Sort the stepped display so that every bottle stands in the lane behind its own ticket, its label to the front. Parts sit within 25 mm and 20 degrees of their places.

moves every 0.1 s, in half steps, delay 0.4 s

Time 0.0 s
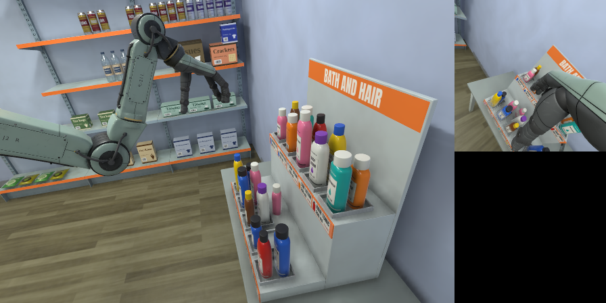C530 R474559440500600500584500555115t519487648i527625649m505626650r484626645e410572393

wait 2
Ri501500500m501500500r500488501
Ri502500500m502500500r500451492
Ri503500500m502500500r502430465
Rm502500500r503441438
Rr504473445
hold
Rr500500491
hold
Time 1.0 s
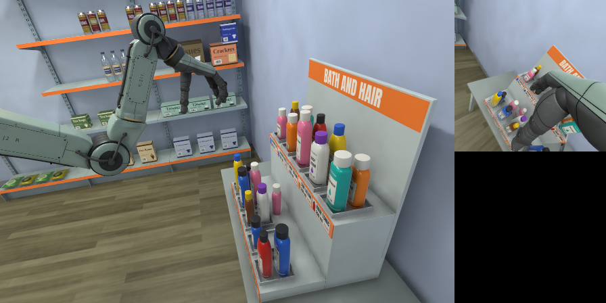C530 R474559440500600500584500555115t519487648i530625649m507626650r484563624e410572393

R500494500
R500480500e500480500
R500466500e498464500
R500460500e498460498
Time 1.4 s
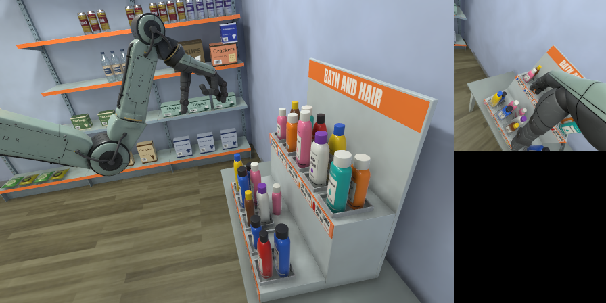C530 R474559440500600500584500555115t519487647i530625649m508626650r487549580e410572393

R498466500e498466500
R500480500e500480500
hold
R500502500
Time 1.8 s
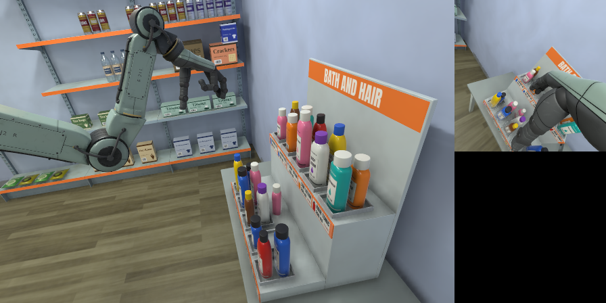C530 R474553440500600500584500555115t519487647i530625649m508626650r487549580e410565393

hold
hold
B501500501
B507500504
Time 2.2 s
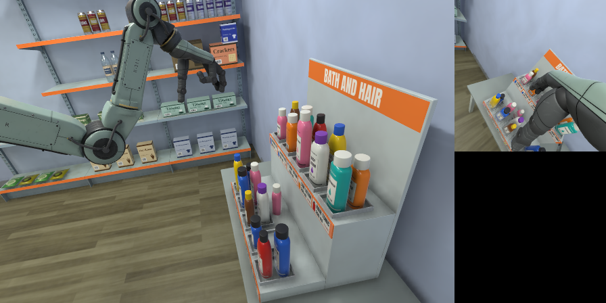C530 R474550440500600500584500555115t519487647i530625649m508626650r487549580e410563393

B517500511
B528500518
B538501525
R507506509 B546501530
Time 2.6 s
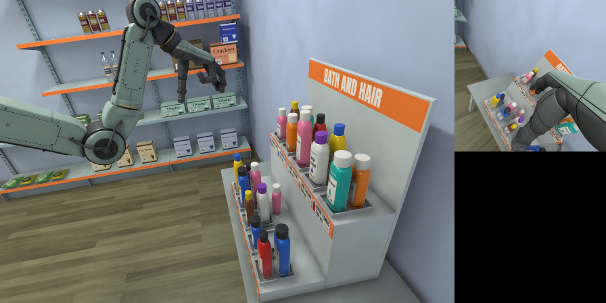C530 R474550441500600500584500555115t519487647i530625649m508626650r487549580e411563394

B552502532
B555502535
B556502536
B555502534
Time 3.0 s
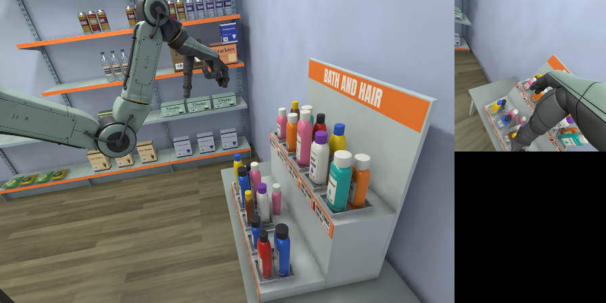C530 R479549457500600500580500560115t519487647i530625649m508626650r487549580e420563409

B552502532
B546501528
B538501523
B529501519
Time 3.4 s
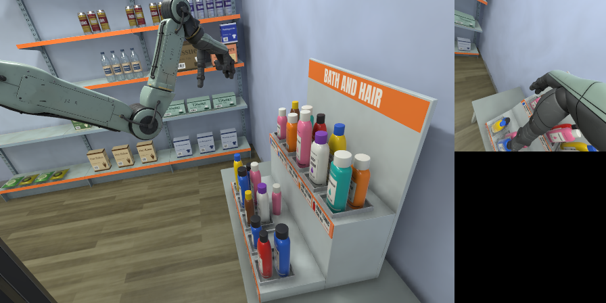C530 R485550488500600500573500568115t519487647i530625649m508626650r487549580e431563433

R495494491 B519500512
hold
R499496494
hold
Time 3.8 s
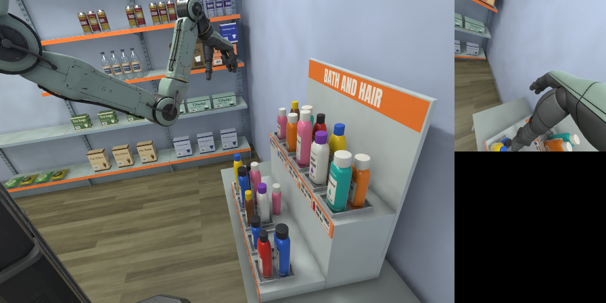C530 R488550512500600500567500574115t519487647i530625649m508626650r487549580e438563451

hold
hold
hold
hold
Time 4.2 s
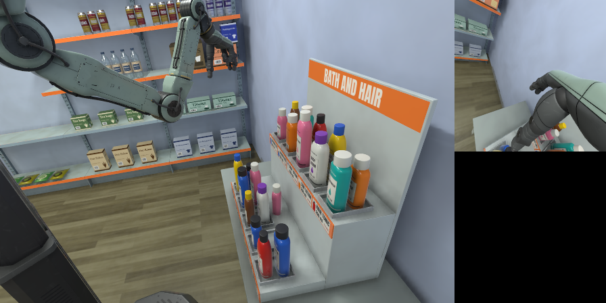C530 R488550515500600500566500575115t519487647i530625649m508626650r487549580e439563453

hold
hold
R500508496500496500500t500503501i500494501m500497500
R505522494502490500500t500507501i500491501m500493500
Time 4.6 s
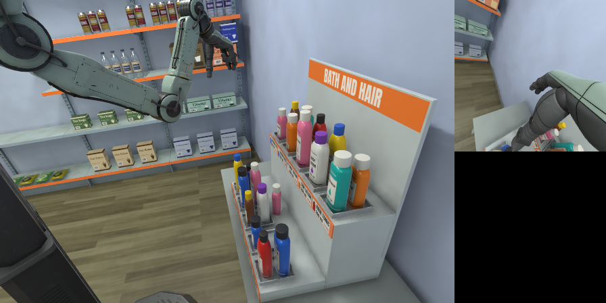C530 R488550516500600500566500575115t519487647i530625649m508626650r487549580e439563453

R509542487502484500500t500510501i500489500m500490500
R510558477504476502500t500510500i500490500m500489500
R509568469504470502500t500510500i500490500m500489500
R510574463504466502500t500510500i500490500m500489500
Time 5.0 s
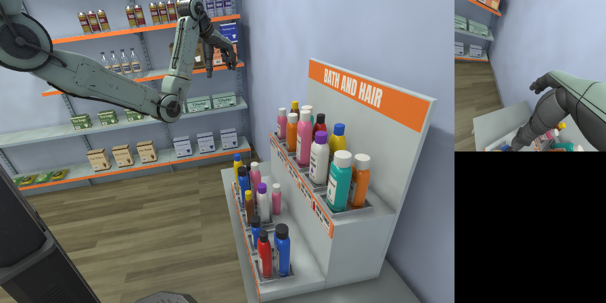C530 R488551515500600500564500576115t520488648i530621650m508624650r487549580e439564451

R510576463502464504500t500511500i500489500m500489500
R510574465502466504500t500511500i500489500m500489500
R510574465502466504500t500511500i500489500m500489500
R508576463501464506500t500510500i500490500m500489500
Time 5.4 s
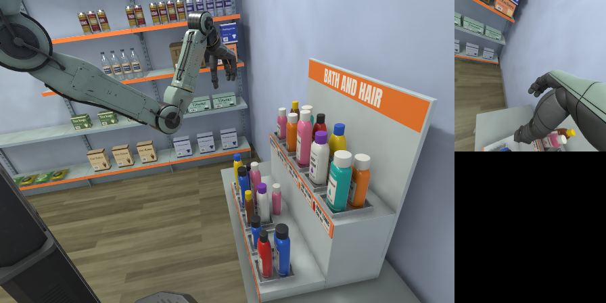C530 R490564510499600502548499588088t520502649i530607650m508610650r487549580e438573440

R508574463499466506500t500510500i500495500m500495500
R508572463500466504500t500502500i500497500m500495500
R508574465500466504500t500502500m500497500
R508576465500466504500i500498500m500499500
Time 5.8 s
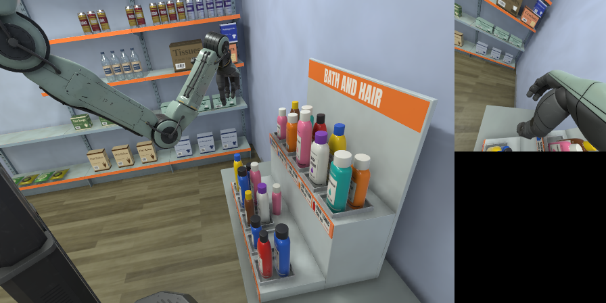C530 R492581502495600502523499597060t520515649i530593650m508596650r487549580e438578430

R508574465500466504500t500509499i500495499m500496499r500500498
R508574465500466504500t500502500i501500500m500499500r500499500
R508576465500464504500r500500501
R507580467498466504500t500498500i500503500r500500501
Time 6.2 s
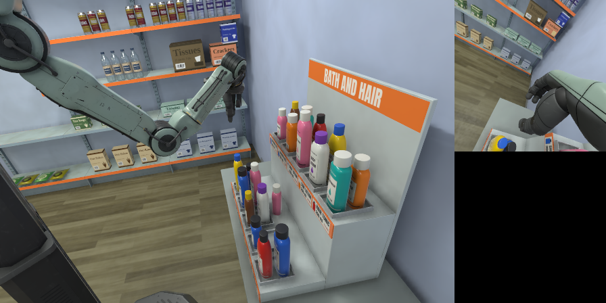C530 R494598493491600500496500600049t520521649i530589650m508590650r487549580e439580424

R507578471498470502500t500499500
R504570476498476502500
R503552486
R501534494500496500500
